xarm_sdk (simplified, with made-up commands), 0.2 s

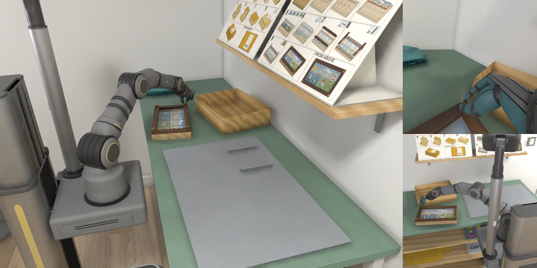R 437 572 66, -14 51 -85, 92 37 7, 3, tips 13 26 104, 14 49 105, 6 36 62. Base. Camera 183 -889 631, 20 87 -45, 97 -24 -3
arm.set_servo_cartesian([436.9, 571.6, 66.1, 175.0, -31.9, 114.7])
arm.set_gripper_position(35)
arm.move_thumb(12.8, 26.5, 104.4)
arm.move_index(13.6, 48.6, 105.3)
arm.move_middle(5.6, 36.2, 61.9)
base.move(0.0, 0.0, 0.0)

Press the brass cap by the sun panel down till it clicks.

arm.set_servo_cartesian([436.2, 572.9, 69.2, 171.0, -22.5, 122.5])
arm.set_gripper_position(0)
arm.move_thumb(12.6, 30.2, 104.5)
arm.move_index(13.7, 44.6, 105.3)
arm.move_middle(5.5, 36.3, 62.5)
